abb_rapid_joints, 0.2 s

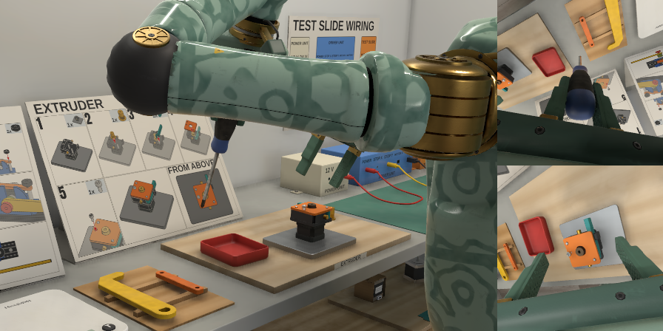R joints 69 38 -56 117 -148 106 42, 491 -102 142, 27 33 -90, -9 -93 -37, 90. L joints 103 49 -64 126 -141 136 166, 436 203 290, 32 0 -95, 58 79 19, 29. Torso joints 289. Base. Camera -304 951 450, 66 -71 -22, -73 -69 4
T_ROB_R: MoveAbsJ [68.8,37.9,-56.5,117.3,-147.6,106.1,42.2], vmax, fine, tool0;
T_ROB_R: g_MoveTo 90.4;
T_ROB_L: MoveAbsJ [103.0,49.2,-64.5,125.9,-141.0,136.5,165.8], vmax, fine, tool0;
T_ROB_L: g_MoveTo 28.9;
Set_torso [289.5];
Set_base [0.0,0.0,0.0];

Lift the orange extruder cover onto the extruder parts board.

T_ROB_R: MoveAbsJ [75.6,34.7,-65.3,117.7,-153.9,111.1,43.0], vmax, fine, tool0;
T_ROB_R: g_MoveTo 78.4;
T_ROB_L: MoveAbsJ [101.5,58.8,-61.8,130.5,-139.9,133.5,162.0], vmax, fine, tool0;
T_ROB_L: g_MoveTo 0.0;
Set_base [0.0,-0.1,0.0];
